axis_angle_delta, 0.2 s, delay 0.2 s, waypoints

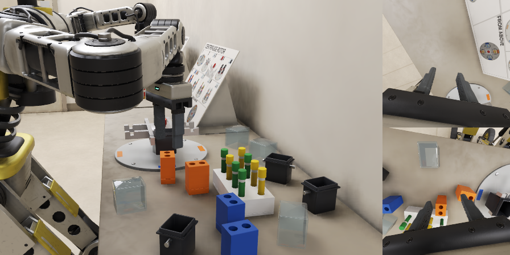R 328 -204 124, 0 0 -100, -37 93 0, 62. L 329 333 171, 0 0 -100, 82 -57 0, 46. Base. Camera 225 -960 367, 19 94 -28, 98 -20 0

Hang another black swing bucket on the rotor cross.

right position: -1.4 -12.0 -1.0; rotation: -0.02 0.00 1.00 18.9
left position: 0.0 0.1 -0.1; rotation: 0.60 -0.53 -0.60 0.5
base: 0.0 0.0 0.0
